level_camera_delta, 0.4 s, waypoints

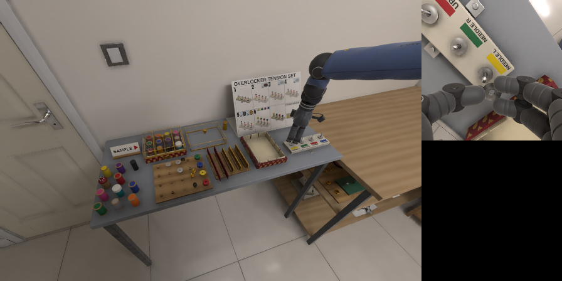R 403 588 633, -1 100 0, -46 -1 -89, 9, tips 0 -19 159, 15 11 161, -15 13 161. Base. Head 4 43. Camera 659, 0 69 73, 100 1 0

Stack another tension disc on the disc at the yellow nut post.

R513505505501500499491t500504498i500495497m500495497 B500500500 E500500
